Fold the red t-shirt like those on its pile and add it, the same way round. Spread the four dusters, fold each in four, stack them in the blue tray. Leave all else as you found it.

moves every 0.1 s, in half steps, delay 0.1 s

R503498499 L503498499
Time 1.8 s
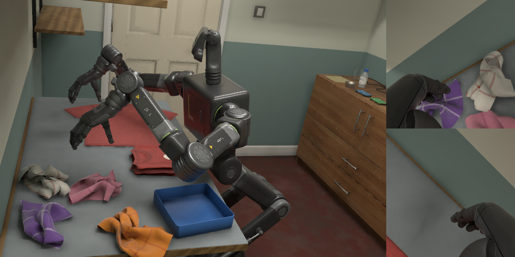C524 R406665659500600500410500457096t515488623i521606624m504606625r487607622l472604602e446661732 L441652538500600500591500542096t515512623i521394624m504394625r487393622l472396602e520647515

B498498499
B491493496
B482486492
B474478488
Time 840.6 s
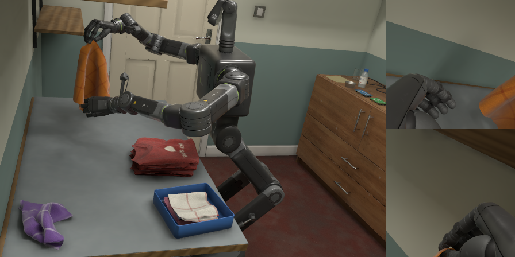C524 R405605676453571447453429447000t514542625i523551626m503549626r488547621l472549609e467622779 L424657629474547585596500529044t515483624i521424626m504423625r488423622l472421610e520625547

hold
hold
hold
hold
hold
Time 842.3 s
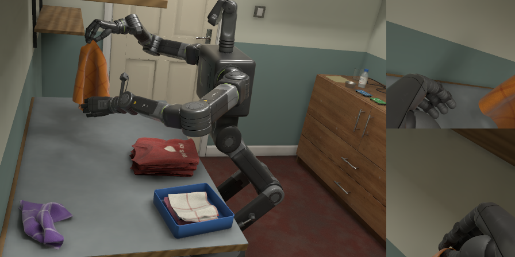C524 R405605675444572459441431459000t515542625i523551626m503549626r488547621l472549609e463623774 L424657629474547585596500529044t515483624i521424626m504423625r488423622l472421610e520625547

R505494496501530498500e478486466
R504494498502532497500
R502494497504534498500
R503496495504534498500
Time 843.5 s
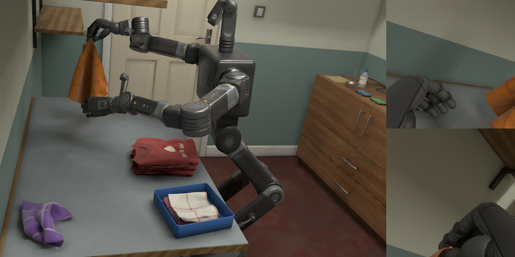C524 R405603674436577508424436510000t515542625i523551626m503548625r488547621l472549609e450612741 L424657629474547585596500529044t515483624i521424626m504423625r488423622l472421610e520625547

R504494493503532499500e508400470
R503496495501532498500e526358476
R501494503500536500500e538354467
R500496504498538499500e541382450
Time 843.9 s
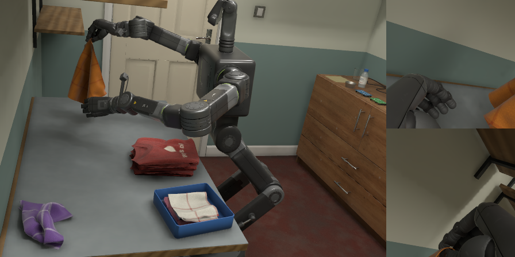C524 R405603674440577523428436527000t515541625i523551626m503548625r488547621l472549609e454588734 L424657629474547585596500529044t515483624i521424626m504423625r488423622l472421610e520625547

R499496502498536499500e544402438
R498496499498536499500e540428433 L505498503497498498500
R498494499500534500500e536446431 L514492511490494494500
R501496498501534498500e535460430 L523488516483490493500
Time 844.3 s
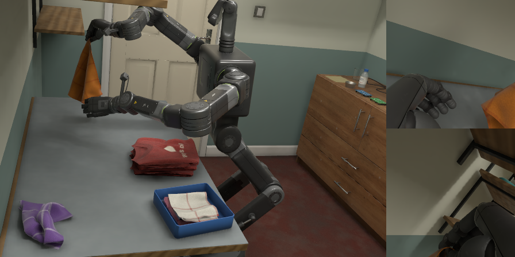C524 R405603674448577538438436545000t516541625i523552626m503547625r488547621l472549609e462572721 L425657630474550583595499531044t515483624i521424626m504423625r488423622l472421610e520625547

R500496500498532499500e534470432 L527488521479488492500
R500496500498530499500e530480434 L528488523477486491500
R500496500500528500500e527488439 L529486526475484487500
R500496500500528500500e524496440 L526486527473482486500
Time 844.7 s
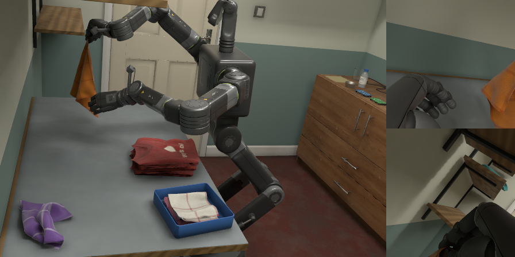C524 R405602674457577547448437557000t516541625i523552626m503547625r488547621l472549609e467568711 L429655632470561573592499539044t515483624i521424626m504423625r488423622l472421610e519623547

R499498502500526500500e521502445 L523490528472482488500
R499496502500524500500e520506447 L520492528474478489500
R501496503498520499500e517506452 L518494529480474491500
R502498501498514499500 L516496532488470493500
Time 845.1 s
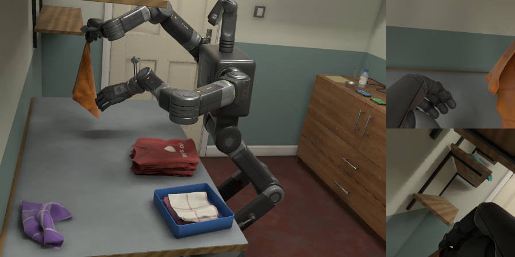C524 R405602674467577554459437566000t516541625i523552626m503547625r488547621l472549609e472568697 L434654637466577554584499554044t515483624i521424626m504423625r488423622l472421610e507617555

R502496501500508500500 L512498535495464497500
L510498538498462499500e435496564
L505500543499462502500e434496568
Re504498498 L501498545501464503500
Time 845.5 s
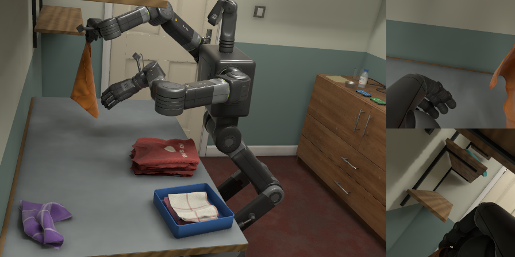C524 R405602674469577555462437567000t516541625i523552626m503547625r488547621l472549609e473569695 L435654644454578542568500574044t515483624i521424626m504423625r488423622l472421610e494616567

L498500547502464501500
L494500545502466501500
L493500543500468500500
L493500540499472502500
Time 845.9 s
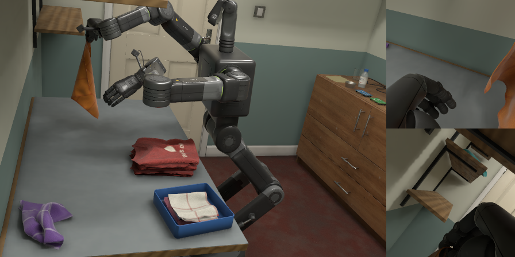C524 R405602674469577555462437567000t516541625i523552626m503547625r488547621l472549609e473568695 L434654652444577531548500588044t515483624i521424626m504423625r488423622l472421610e484618583

L492500537501476503500
L494500526501484503500
R503498502 L496498514500492500500
hold
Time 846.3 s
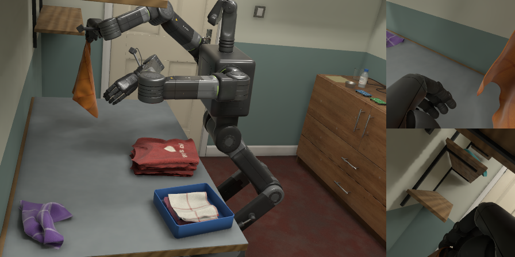C524 R405602674469577555462437567000t516541625i523552626m503547625r488547621l472549609e473568695 L432655657440577524537500593044t515483624i521424626m504423625r488423622l472421610e479619594

hold
hold
hold
hold
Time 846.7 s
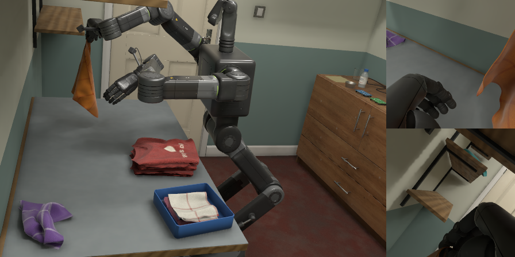C524 R405602674469577555462437567000t516541625i523552626m503547625r488547621l472549609e473568695 L432655657441577524537500593044t515483624i521424626m504423625r488423622l472421610e479619594

R502498504
hold
hold
hold
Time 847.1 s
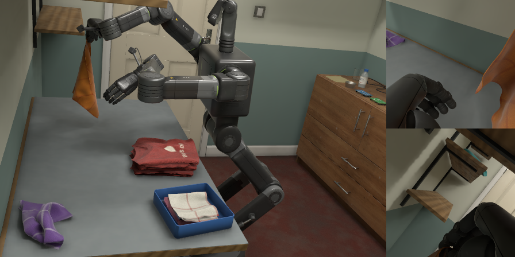C524 R405602674469577555462437567000t516541625i523552626m503547625r488547621l472549609e473568695 L432655657441577524537500593044t515483624i521424626m504423625r488423622l472421610e479619594

hold
hold
hold
hold
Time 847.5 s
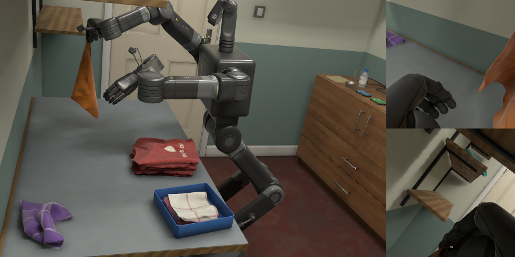C524 R405602674469577555462437567000t516541625i523552626m503547625r488547621l472549609e473568695 L432655657441577524537500593044t515483624i521424626m504423625r488423622l472421610e479619594

hold
hold
hold
hold
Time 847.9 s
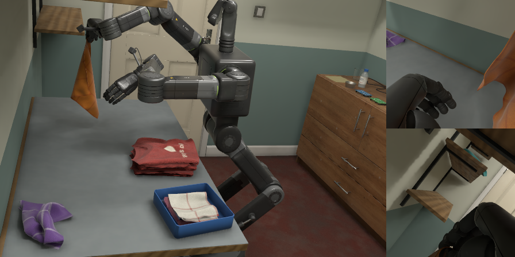C524 R405602674469577555462437567000t516541625i523552626m503547625r488547621l472549609e473568695 L432655657441577524537500593044t515483624i521424626m504423625r488423622l472421610e479619594

hold
hold
hold
hold
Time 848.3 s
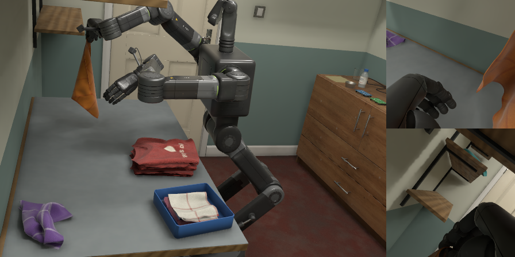C524 R405602674469577555462437567000t516541625i523552626m503547625r488547621l472549609e473568695 L432655657441577524537500593044t515483624i521424626m504423625r488423622l472421610e479619594

hold
hold
hold
hold
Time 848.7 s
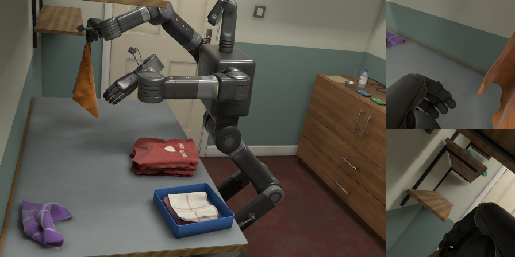C524 R405602674469577555462437567000t516541625i523552626m503547625r488547621l472549609e473568695 L432655657441577524537500593044t515483624i521424626m504423625r488423622l472421610e479619594

hold
hold
hold
hold
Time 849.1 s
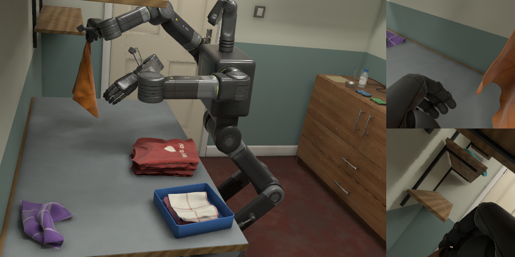C524 R405602674469577555462437567000t516541625i523552626m503547625r488547621l472549609e473568695 L432655657441577524537500593044t515483624i521424626m504423625r488423622l472421610e479619594

hold
L500496500t500499500i500501500m500501500r500501500l500501500
L492494498501498503500
L481492496501494505500e499492502
L472490493501492505500
L469488493501492505500
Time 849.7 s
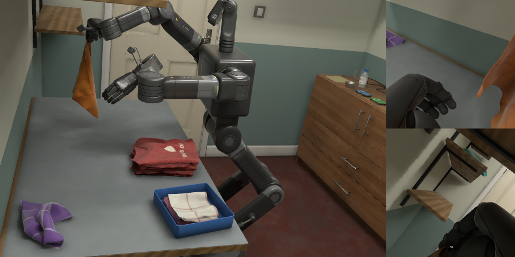C524 R405602674469577555462437567000t516541625i523552626m503547625r488547621l472549609e473568695 L429654657438575523535500594042t515482624i521425626m504424625r488424622l472422610e479618594

L465490493503492506500
L462492494502490508500
L460494493502492508500
L460496493500494507500t500498500i500502500m500502500r500502500l500501500e498496508
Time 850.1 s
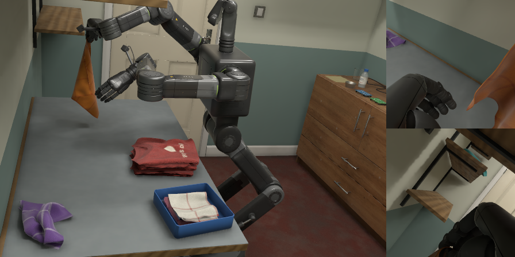C524 R405602674469577555462437567000t516541625i523552626m503547625r488547621l472549609e473568695 L421652655434572520528500596042t515482624i521425626m504424625r488424622l472422610e479619596

L461498491501496505500t500495500i500503500l500502500e498496508
L465498493501496505500t500498500m500502500r500502500l500501500e498498508
L469500493501496505500t500498500i500502500r500503500l500504500
L475498495501498505500t500491498i500506499m500503499
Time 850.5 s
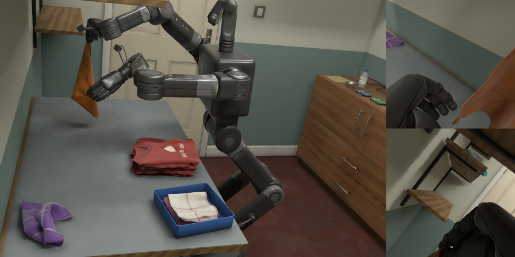C524 R405602674469577555462437567000t516541625i523552626m503547625r488547621l472549609e473568695 L413652653430569518525500597037t515479624i521428626m504426625r488426622l472423610e478618597

L486498496t500499500i500502500m500501500
Lt500492498i500505499m500503499
L502498501t500503501i500498500m500501500
Lt500503501
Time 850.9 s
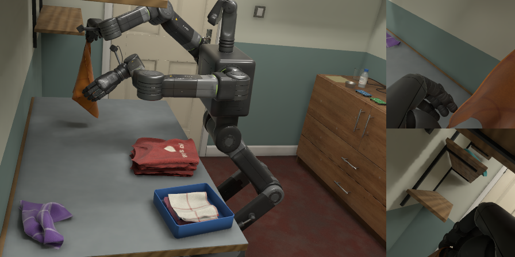C524 R405602674469577555462437567000t516541625i523552626m503547625r488547621l472549609e473568695 L410652652429568518525500597027t515473623i521432625m504429625r488429622l472426610e478618597

hold
Lt500501500r500501500
Lt500495500i500504500m500504500r500505500l500504500
Lr500506500
Lm500504500r500506500l500504500
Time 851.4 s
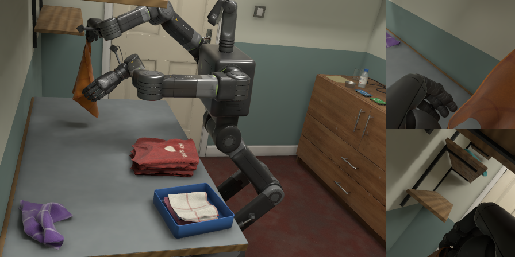C524 R405602674469577555462437567000t516541625i523552626m503547625r488547621l472549609e473568695 L410652653429568518525500597028t515474624i521431625m504431625r488431622l472428610e478618597

Lt500496500i500504500m500504500r500506500l500506500
Lt500496500m500504500r500506500
Lt500496500i500504500m500504500r500506500l500506500
Lt500496500i500504500m500504500r500506500l500507500
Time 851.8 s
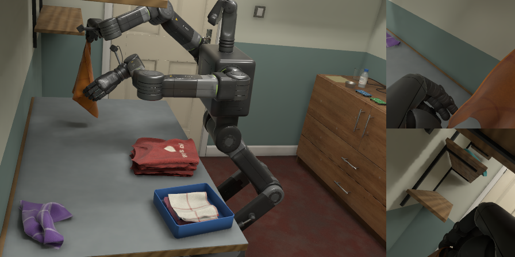C524 R405602674469577555462437567000t516541625i523552626m503547625r488547621l472549609e473568695 L410652653429568518525500597018t515469624i521436625m504436625r488439622l472435610e478618597

Lt500496500i500504500m500504500r500506500l500506500
Lt500496500i500504500m500504500r500506500l501507499
Lt500496500i500504500m500504500r500506500l501507499
Lt499496500i500504500m500504500
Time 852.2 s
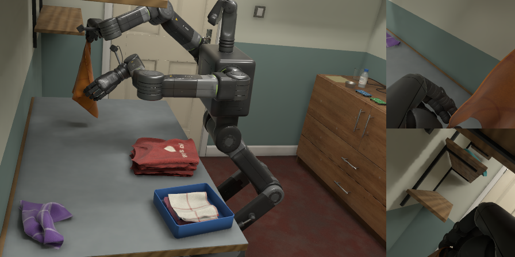C524 R405602674469577555462437567000t516541625i523552626m503547625r488547621l472549609e473568695 L410652653429568518525500597009t516464624i521441625m504441625r488446622l472443609e478618597

Lt499496500i500504500m500504500r500506499l500505500
Lt500495500i500504500m500504500l500504500
Lt500495500i500505500m500504500l500504500
Lt500495500i500505500m500504500r500501500
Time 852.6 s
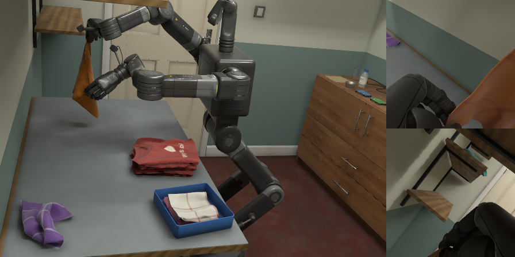C524 R405602674469577555462437567000t516541625i523552626m503547625r488547621l472549609e473568695 L410652653429568518525500597000t515460625i521445625m504445625r488452621l472449609e478618597

Lt500494499i500506499m500505500
Lt500493499i500507498m500505500
Lt500497499i500507498m500506500
Lt501491497i499506498m500502498
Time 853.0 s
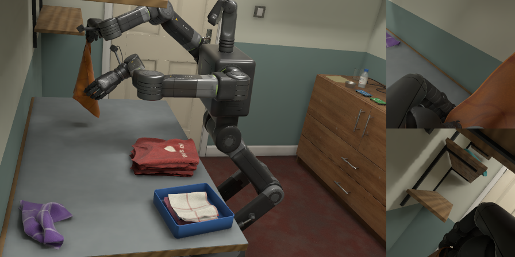C524 R405602674469577555462437567000t516541625i523552626m503547625r488547621l472549609e473568695 L410652653429568518525500597000t515460626i522446626m504449626r488453621l473451609e478618597

Lt501482494i498510497m500504497
Lt502474490i498513495m501505496
hold
Li499514494
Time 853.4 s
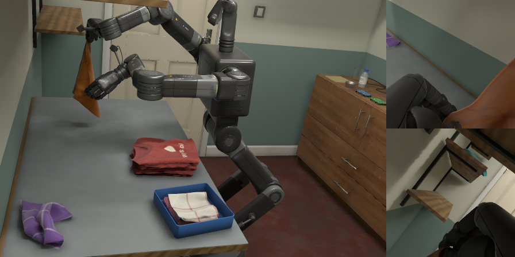C524 R405602674469577555462437567000t516541625i523552626m503547625r488547621l472549609e473568695 L410652653429568518525500597000t514459625i521447626m504449626r488453621l473451609e478618597

Lm500506497
hold
hold
hold
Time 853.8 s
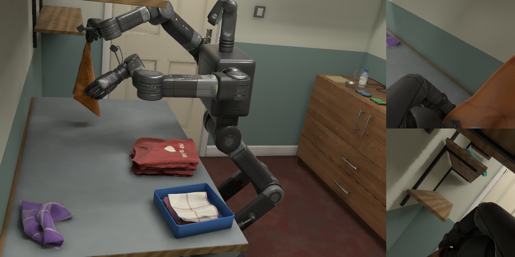C524 R405602674469577555462437567000t516541625i523552626m503547625r488547621l472549609e473568695 L410652653429568518525500597000t515458625i522447626m504449626r488453621l473451609e478618597

hold
hold
hold
hold
